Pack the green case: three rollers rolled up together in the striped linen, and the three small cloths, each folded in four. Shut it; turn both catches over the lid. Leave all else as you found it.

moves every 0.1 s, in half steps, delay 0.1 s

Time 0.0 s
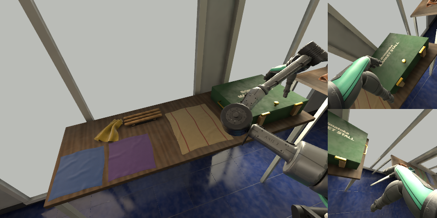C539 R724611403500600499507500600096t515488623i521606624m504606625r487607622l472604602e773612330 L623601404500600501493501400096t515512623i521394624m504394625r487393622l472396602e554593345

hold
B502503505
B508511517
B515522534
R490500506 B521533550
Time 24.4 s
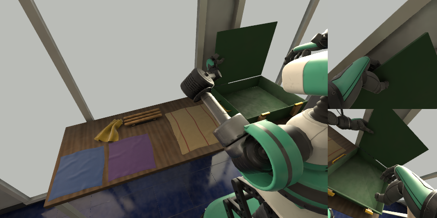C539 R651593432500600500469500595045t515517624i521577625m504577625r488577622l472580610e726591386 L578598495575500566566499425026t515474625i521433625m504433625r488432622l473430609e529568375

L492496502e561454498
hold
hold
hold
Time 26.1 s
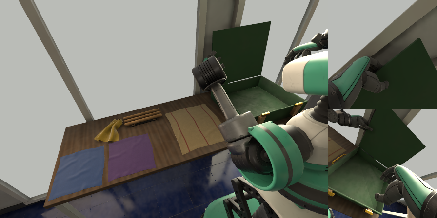C539 R651592432500600500469500595045t515517624i521577625m504577625r488577622l472580610e727591386 L574598497574503567567494426025t515474625i521433625m504433625r488432622l473430609e534563374

L458498490i500499500e456510484
L460498486e462506483
L463498484
L465502480
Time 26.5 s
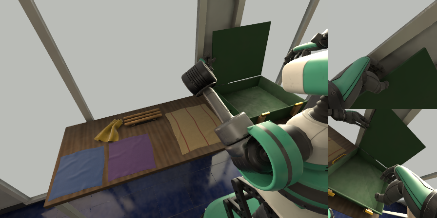C539 R651592432500600500469500595045t515517624i521577625m504577625r488577622l472580610e727591385 L565598494574503567567494426026t515474625i521433625m504433625r488432622l473430609e524566370

L468500475
L471498470500502500500
L476498465500504500500
L481498464
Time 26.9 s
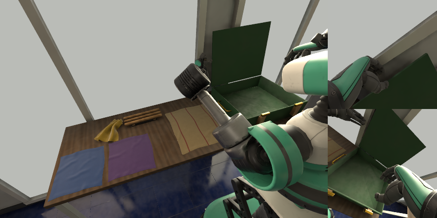C539 R651592432500600500469500595045t515517624i521577625m504577625r488577622l472580610e727591386 L559598489575503567567494426026t515474625i521433625m504433625r488432622l473430609e517566365

L482500462500504500500
L482500462e457512466
L481500464500504500500e458512464
L481500464
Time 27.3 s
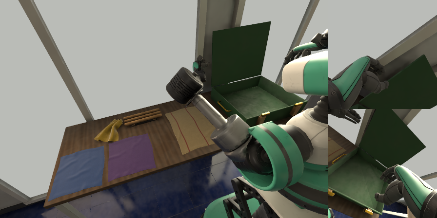C539 R651593432500600500469500595045t515517624i521577625m504577625r488577622l472580610e727591386 L556598482576503565565494425026t515474625i521433625m504433625r488432622l473430609e512566360

L480496463500504500500
L481498461501504498500
L481498464501504498500
L484500468500504500500
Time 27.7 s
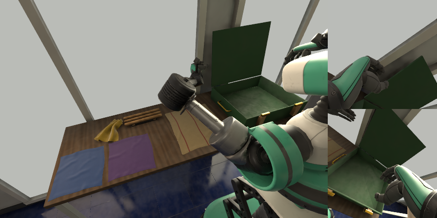C539 R651592432500600500469500595045t515517624i521577625m504577625r488577622l472580610e727591386 L551598474577502563563493423026t515474625i521433625m504433625r488432622l473430609e503567352

L484500472
L490500478
L493498484500502500500
L498498492
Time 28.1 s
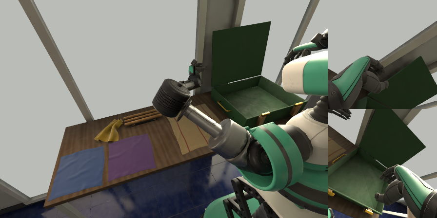C539 R651592432500600500469500595045t515517624i521577625m504577625r488577622l472580610e727591386 L549598469578503562562493422026t515474625i521433625m504433625r488432622l473430609e500568347

hold
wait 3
L497498501
L496498500
hold
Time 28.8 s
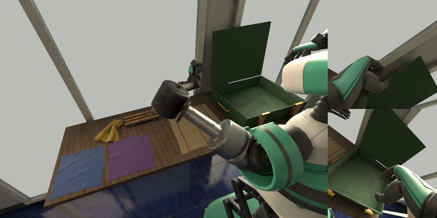C539 R651592432500600500469500595045t515517624i521577625m504577625r488577622l472580610e727591386 L549598469578503562562493422026t515474625i521433625m504433625r488432622l473430609e500569346

hold
hold
L503500499
L511502497497504501500
L528508491495512504500
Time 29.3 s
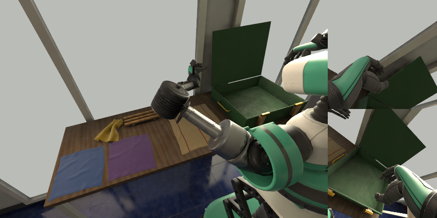C539 R651592432500600500469500595045t515517624i521577625m504577625r488577622l472580610e727591386 L548598469578503562562493422026t515474625i521433625m504433625r488432622l473430609e500569346

L548514484492520507500
L568522474490528510500
L581524463487534515500
L585528452485538522500
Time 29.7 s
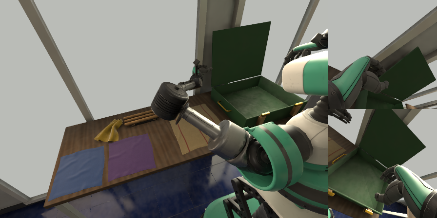C539 R651592432500600500469500595045t515517624i521577625m504577625r488577622l472580610e727591386 L559602464587511549550491414026t515474625i521433625m504433625r488432622l473430609e498572347

L584528442486542529500
L577534434487544534500
L560534428488542541500e481544494
L539534428489538547500e480546491
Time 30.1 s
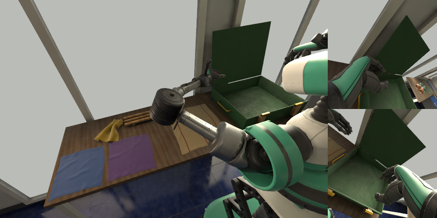C539 R651592432500600500469500595045t515517624i521577625m504577625r488577622l472580610e727591386 L576609452592533521526490404026t515473625i521433625m504433625r488432622l473430609e495579346

L512534431492530553500e481546489
Re501498498 L485532438494524559500e481544485
Re499500502 L457528450496514563500e484540484
L430520462498504564500e484540479
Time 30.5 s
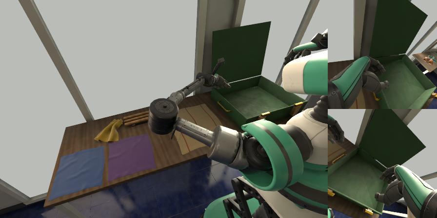C539 R651592432500600500469500595045t515517624i521577625m504577625r488577622l472580610e727591385 L576617438575566503511492401026t515473625i521433625m504433625r488432622l473430609e491587343

L408512471500494564500e485538478
L391500477501484563500e486534476
L381488478503476559500e489528475
L376480475501470554500e491524476
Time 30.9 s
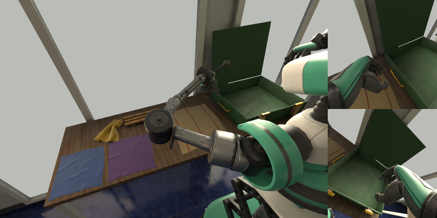C539 R651592432500600500469500595045t515517624i521577625m504577625r488577622l472580610e727591386 L555620432540591507520499402026t515473625i521433625m504433625r488432622l473430609e489594338

L377474473502468549500e492520477
L388470470501466542500e493520480
L401468468501466535500e496516486
L417470468500470528500e496514486
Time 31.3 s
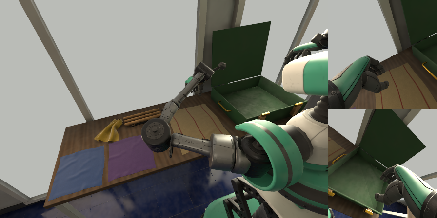C539 R651593432500600500469500595045t515517624i521577625m504577625r488577622l472580610e726591386 L533616428510599514539509408026t515473625i521433625m504433625r488432622l473430609e487597334

L435474472500476523500e496506486
L456482480500482516500e499506495
L476488489499490509500
hold
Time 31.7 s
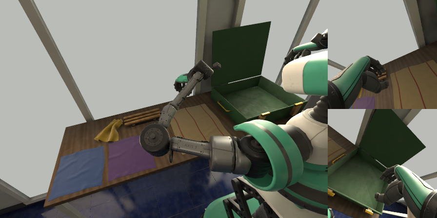C539 R651592432500600500469500595045t515517624i521577625m504577625r488577622l472580610e727591386 L518610422491598515553517417026t515473625i521433625m504433625r488432622l473430609e486599331

hold
L500500500500500500500
L501500498
hold
